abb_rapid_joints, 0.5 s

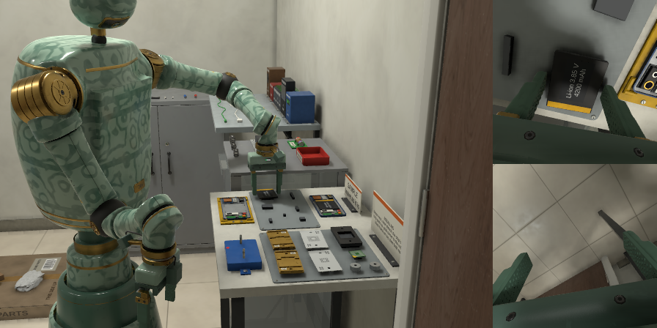R joints 24 -11 35 109 82 164 63, 373 -367 -9, -7 0 -100, 0 100 0, 110. L joints 71 56 -87 106 98 -91 -165, 436 284 22, 0 -1 -100, -90 -44 0, 66. Torso joints 335. Base. Camera 808 -1204 604, -27 91 -31, 96 28 -1
T_ROB_R: MoveAbsJ [23.5,-11.4,34.7,109.0,81.8,164.3,63.2], vmax, fine, tool0;
T_ROB_R: g_MoveTo 110.0;
T_ROB_L: MoveAbsJ [71.3,56.5,-86.9,106.2,98.0,-90.9,-165.5], vmax, fine, tool0;
T_ROB_L: g_MoveTo 65.8;
Set_torso [334.6];
Set_base [0.0,0.0,0.0];

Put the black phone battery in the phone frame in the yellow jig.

T_ROB_L: MoveAbsJ [71.1,56.6,-86.9,106.6,97.3,-90.6,-165.2], vmax, fine, tool0;
T_ROB_L: g_MoveTo 53.8;
Set_base [0.0,0.1,0.0];
